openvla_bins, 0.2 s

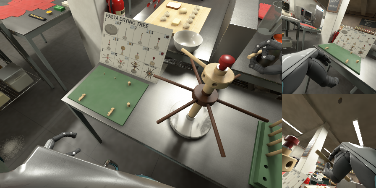R 354 -131 447, -66 -39 64, 4 -87 -48, 0, tips 18 34 106, 19 56 108, 7 44 63. L -269 200 563, 76 -4 65, 49 70 -52, 54, tips 15 -12 124, 21 -81 125, 4 -81 125. Base. Camera 635, 0 -59 -81

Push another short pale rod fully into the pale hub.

117 120 141 134 130 100 0 128 128 128 128 128 128 128 128 128 128 128 128 128 128 128 143 128 128 128 128 128 128 128 128 128 128 128 128
